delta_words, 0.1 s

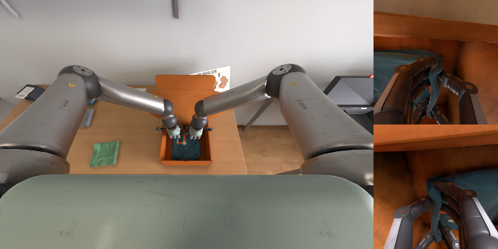R 46 741 350, -6 98 16, 1 16 -99, 4, tips 0 -9 143, 23 6 144, 0 13 147, -23 9 145. L -70 741 355, 6 98 17, 0 -17 99, 5, tips 0 9 143, 23 -7 145, 0 -13 147, -23 -8 145. Base. Head 0 60. Camera 1619, 0 87 49, 100 0 0

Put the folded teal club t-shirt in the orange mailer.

R down 2 away 1 tipaway 0 close 4t500508496i500498499m500491497r500498499 L down 2 away 1 tipaway 0 close 5t500491496i500502499m500508497r500504499
